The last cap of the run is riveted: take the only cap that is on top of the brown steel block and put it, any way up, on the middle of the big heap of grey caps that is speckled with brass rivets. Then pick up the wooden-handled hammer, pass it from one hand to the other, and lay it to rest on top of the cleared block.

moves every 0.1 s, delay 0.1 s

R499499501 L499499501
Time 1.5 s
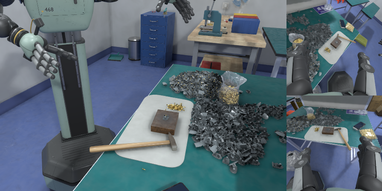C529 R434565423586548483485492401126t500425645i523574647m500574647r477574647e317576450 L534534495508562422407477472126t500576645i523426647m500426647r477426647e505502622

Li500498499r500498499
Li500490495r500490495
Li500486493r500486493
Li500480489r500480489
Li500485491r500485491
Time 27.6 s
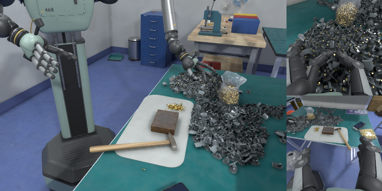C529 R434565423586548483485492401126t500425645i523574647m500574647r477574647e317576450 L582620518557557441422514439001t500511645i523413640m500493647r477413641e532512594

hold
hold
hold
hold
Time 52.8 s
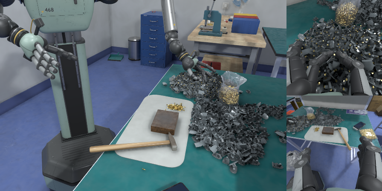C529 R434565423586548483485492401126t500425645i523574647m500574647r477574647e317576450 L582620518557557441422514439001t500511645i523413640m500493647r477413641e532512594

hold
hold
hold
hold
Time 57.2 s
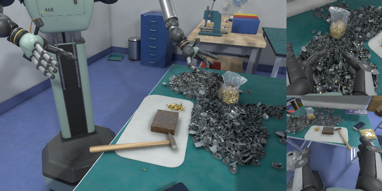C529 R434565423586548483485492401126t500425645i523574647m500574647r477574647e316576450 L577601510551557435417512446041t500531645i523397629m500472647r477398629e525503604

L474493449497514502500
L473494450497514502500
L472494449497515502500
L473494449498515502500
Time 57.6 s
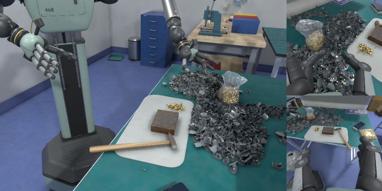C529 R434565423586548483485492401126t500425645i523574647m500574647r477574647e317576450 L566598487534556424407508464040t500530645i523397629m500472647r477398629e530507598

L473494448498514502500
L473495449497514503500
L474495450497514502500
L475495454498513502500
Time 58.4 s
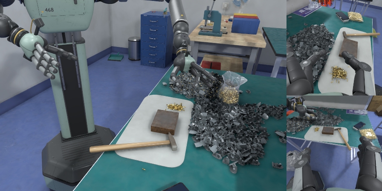C529 R434565423586548483485492401126t500425645i523574647m500574647r477574647e317576450 L545595446498551414400501503040t500530645i523397629m500472647r477398629e541520575

L488496479499505501500
L491497483499505501500
L494499490
L496498496500501500500
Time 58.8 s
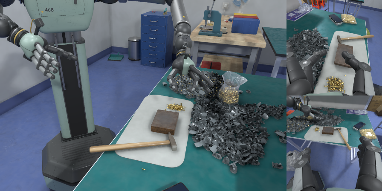C529 R434565423586548483485492401126t500425645i523574647m500574647r477574647e317576450 L541594437490550414401500511040t500530645i523397629m500472647r477398629e543524567

hold
hold
hold
hold
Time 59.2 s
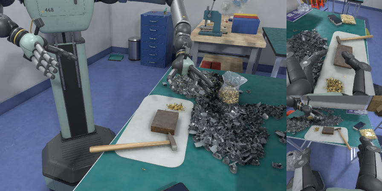C529 R434565423586548483485492401126t500425645i523574647m500574647r477574647e316576450 L540594437490550414401500512040t500530645i523397629m500472647r477398629e543524566

hold
hold
hold
hold
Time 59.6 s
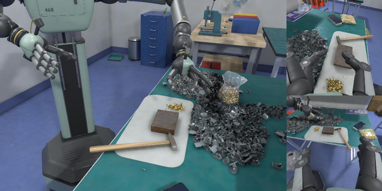C529 R434565423586548483485492401126t500425645i523574647m500574647r477574647e316576450 L540594437490550414401500512040t500530645i523397629m500472647r477398629e543524566

hold
hold
hold
hold
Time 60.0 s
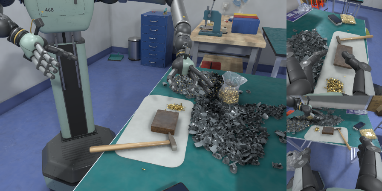C529 R434565423586548483485492401126t500425645i523574647m500574647r477574647e316576450 L540594437490550414401500512040t500530645i523397629m500472647r477398629e543524566

hold
hold
hold
hold
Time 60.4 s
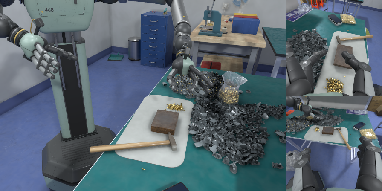C529 R434565423586548483485492401126t500425645i523574647m500574647r477574647e316576450 L540594437490550414401500512040t500530645i523397629m500472647r477398629e543524566

hold
hold
hold
hold
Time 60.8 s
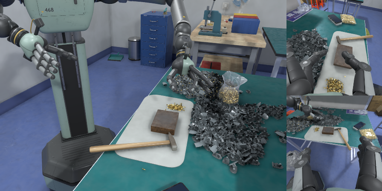C529 R434565423586548483485492401126t500425645i523574647m500574647r477574647e316576450 L540594437490550414401500512040t500530645i523397629m500472647r477398629e543524566

hold
hold
hold
hold
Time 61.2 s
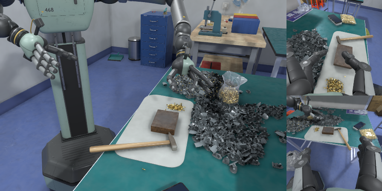C529 R434565423586548483485492401126t500425645i523574647m500574647r477574647e316576450 L540594437490550414401500512040t500530645i523397629m500472647r477398629e543524566

hold
hold
hold
hold
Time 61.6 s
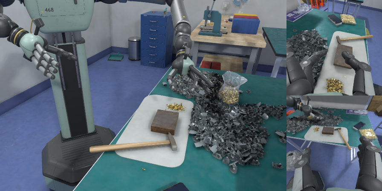C529 R434565423586548483485492401126t500425645i523574647m500574647r477574647e316576450 L540594437490550414401500512040t500530645i523397629m500472647r477398629e543524566

hold
hold
hold
hold
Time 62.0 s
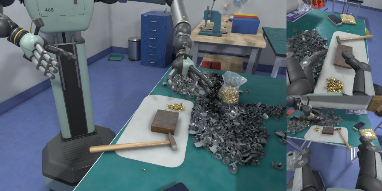C529 R434565423586548483485492401126t500425645i523574647m500574647r477574647e316576450 L540594437490550414401500512040t500530645i523397629m500472647r477398629e543524566

hold
hold
hold
hold
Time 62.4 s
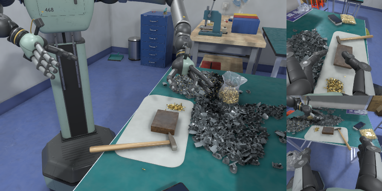C529 R434565423586548483485492401126t500425645i523574647m500574647r477574647e316576450 L540594437490550414401500512040t500530645i523397629m500472647r477398629e543524566

hold
hold
hold
hold
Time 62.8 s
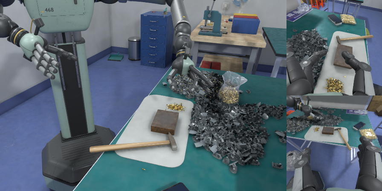C529 R434565423586548483485492401126t500425645i523574647m500574647r477574647e316576450 L540594437490550414401500512040t500530645i523397629m500472647r477398629e543524566

hold
hold
hold
hold
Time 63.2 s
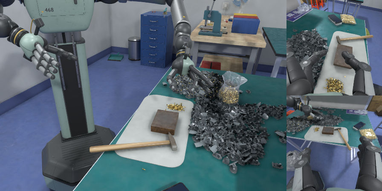C529 R434565423586548483485492401126t500425645i523574647m500574647r477574647e316576450 L540594437490550414401500512040t500530645i523397629m500472647r477398629e543524566

hold
hold
hold
hold
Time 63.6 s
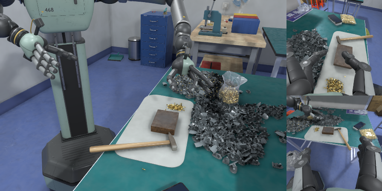C529 R434565423586548483485492401126t500425645i523574647m500574647r477574647e316576450 L540594437490550414401500512040t500530645i523397629m500472647r477398629e543524566

hold
hold
hold
hold
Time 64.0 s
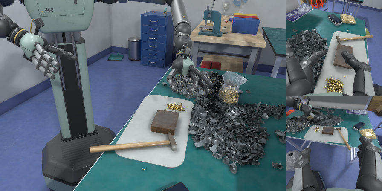C529 R434565423586548483485492401126t500425645i523574647m500574647r477574647e316576450 L540594437490550414401500512040t500530645i523397629m500472647r477398629e543524566

hold
hold
hold
hold
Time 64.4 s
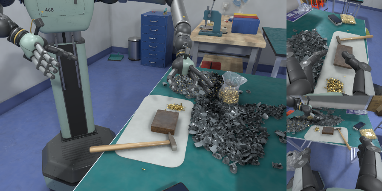C529 R434565423586548483485492401126t500425645i523574647m500574647r477574647e316576450 L540594437490550414401500512040t500530645i523397629m500472647r477398629e543524566

hold
hold
hold
hold
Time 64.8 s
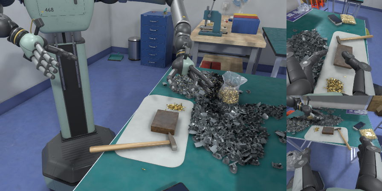C529 R434565423586548483485492401126t500425645i523574647m500574647r477574647e316576450 L540594437490550414401500512040t500530645i523397629m500472647r477398629e543524566

hold
hold
hold
hold
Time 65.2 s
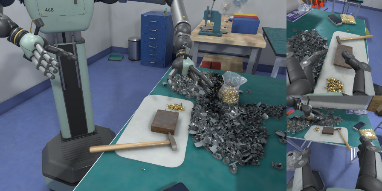C529 R434565423586548483485492401126t500425645i523574647m500574647r477574647e316576450 L540594437490550414401500512040t500530645i523397629m500472647r477398629e543524566

hold
hold
hold
hold
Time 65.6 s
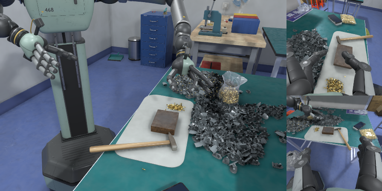C529 R434565423586548483485492401126t500425645i523574647m500574647r477574647e316576450 L540594437490550414401500512040t500530645i523397629m500472647r477398629e543524566

hold
hold
hold
hold
